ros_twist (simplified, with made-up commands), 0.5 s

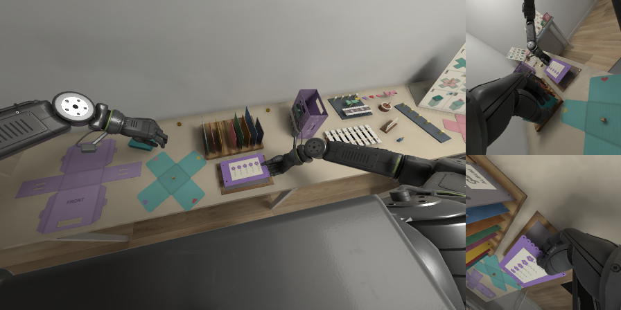R 364 -188 860, 5 99 -12, 9 -13 -99, 0, tips 15 38 101, 19 48 103, 4 47 101, -10 55 102, -23 57 92. L 441 164 1004, 10 -14 -98, 16 98 -13, 11, tips 12 -27 105, 20 -51 106, 5 -51 105, -8 -34 55, -18 -33 50. Base. Head -12 60. Camera 118 -14 1422, 49 -10 -87, -20 -98 0

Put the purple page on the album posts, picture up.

right_twist: {linear: {x: -0.001, y: 0.000, z: -0.009}, angular: {x: 0.00, y: 0.00, z: 0.00}}
right_gripper: {position: 0.000}
right_thumb: {thumb_x: 0.000, thumb_y: 0.000, thumb_z: 0.000}
right_index: {index_x: 0.000, index_y: 0.000, index_z: 0.000}
right_middle: {middle_x: 0.000, middle_y: 0.000, middle_z: 0.000}
right_ring: {ring_x: 0.000, ring_y: 0.000, ring_z: 0.000}
right_little: {little_x: 0.000, little_y: 0.000, little_z: 0.000}
left_twist: {linear: {x: 0.000, y: 0.000, z: 0.000}, angular: {x: 0.00, y: 0.00, z: 0.00}}
left_gripper: {position: 0.011}
left_thumb: {thumb_x: 0.000, thumb_y: 0.000, thumb_z: 0.000}
left_index: {index_x: 0.000, index_y: 0.000, index_z: 0.000}
left_middle: {middle_x: 0.000, middle_y: 0.000, middle_z: 0.000}
left_ring: {ring_x: 0.000, ring_y: 0.000, ring_z: 0.000}
left_little: {little_x: 0.000, little_y: 0.000, little_z: 0.000}
cmd_vel: {linear: {x: 0.000, y: 0.000}, angular: {z: 0.000}}
head: {pan: 0.00, tilt: 0.00}
